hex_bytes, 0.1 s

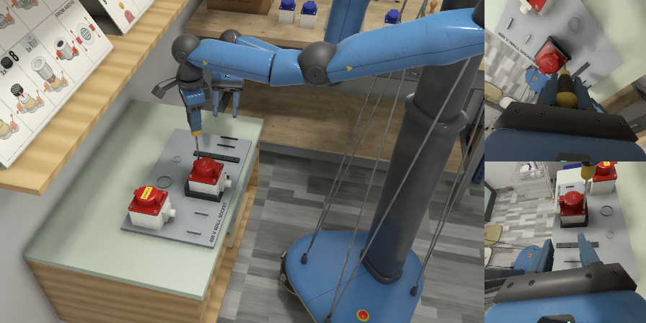R -59 861 1105, -8 64 -76, -99 0 11, 47. L -138 797 982, 0 100 0, -33 0 95, 30. Base. Camera 1025, -1 69 72, 100 1 0

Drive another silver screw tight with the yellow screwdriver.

8008008008008008007EB8008017E08018007D0FFF800800800
